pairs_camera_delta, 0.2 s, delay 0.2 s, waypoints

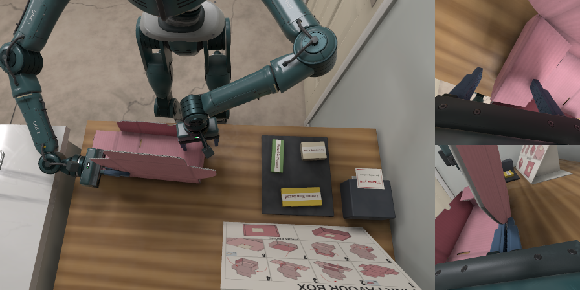R -279 83 882, 97 15 19, -8 94 -32, 2. L -53 -1 885, 2 39 92, -99 15 -4, 87. Base. Camera 920, -3 -32 -95

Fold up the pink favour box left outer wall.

R: position x=+0 y=+0 z=+1 rotation rx=-0.2 ry=-0.6 rz=-0.5 grip=-2 | L: position x=+0 y=-17 z=+9 rotation rx=-1.9 ry=-10.0 rz=-21.5 grip=+10 | base forward=+0 left=+0 turn_left=+0.0
